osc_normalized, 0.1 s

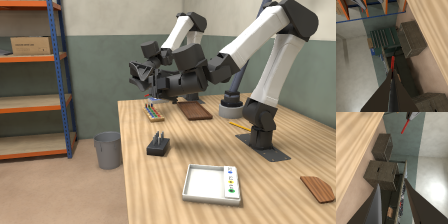R 359 -20 147, 61 75 -27, 0 33 94, 41. L 358 157 153, 66 -71 -26, 9 41 -91, 3. Camera 523 940 342, -25 -92 -30, -96 26 -1

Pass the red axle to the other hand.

[-0.009, 0.063, 0.011, 0.090, -0.020, 0.009, 0.03, 0.002, -0.032, 0.017, -0.112, 0.008, -0.027, 1.00]
